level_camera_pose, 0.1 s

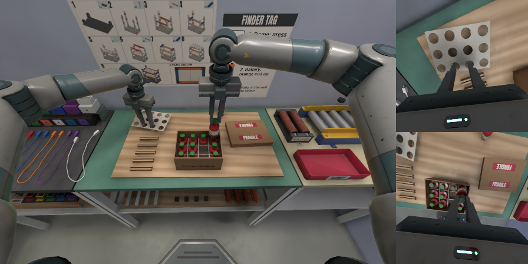R 67 404 431, 0 100 1, 100 0 0, 19. L -265 554 565, 0 100 0, 98 0 -22, 38. Base. Head 0 48. Camera 613, 0 74 67, 100 0 0
R517601358500600501600500500019 L434638391500600500598500478038 B500500500 E500500

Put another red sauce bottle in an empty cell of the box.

R508601349500600500600500500013
